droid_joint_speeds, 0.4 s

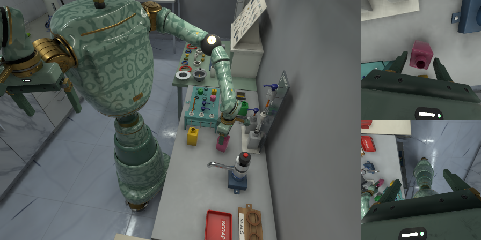R joints 158 78 -119 124 -117 146 -144, 279 -361 522, 0 0 -100, -72 -69 0, 110. L joints 81 17 -122 56 117 -63 65, 536 178 81, 1 0 -100, 14 -99 0, 66. Torso joints 458. Base. Camera 782 -453 880, -44 53 -72, 78 63 -1

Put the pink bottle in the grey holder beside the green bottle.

[0.00, 0.00, 0.00, 0.00, 0.00, 0.00, 0.00, 0.00, -0.06, -0.03, 0.02, -0.09, -0.01, 0.02, -0.05, 0.40, 0.000, 0.000, 0.000, 0.000]
